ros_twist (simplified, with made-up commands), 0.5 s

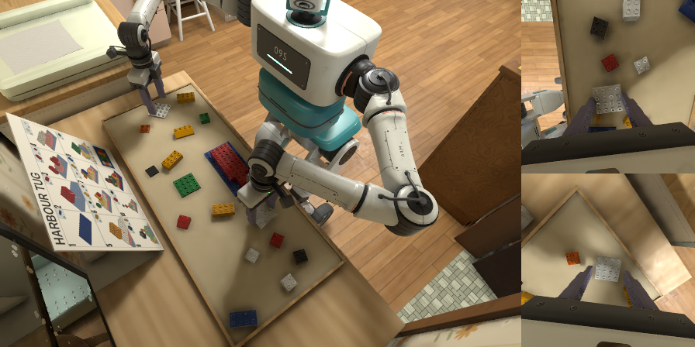R 407 -330 54, 0 0 -100, -79 -61 0, 74. L 392 225 55, 1 0 -100, 100 7 1, 63. Base. Camera 638 489 816, -36 -40 -84, -77 64 2

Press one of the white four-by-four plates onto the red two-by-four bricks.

right_twist: {linear: {x: 0.000, y: 0.000, z: 0.000}, angular: {x: 0.00, y: 0.00, z: 0.00}}
right_gripper: {position: 0.074}
left_twist: {linear: {x: -0.037, y: -0.180, z: 0.031}, angular: {x: 0.01, y: 0.00, z: -0.15}}
left_gripper: {position: 0.053}
cmd_vel: {linear: {x: 0.000, y: 0.000}, angular: {z: 0.000}}
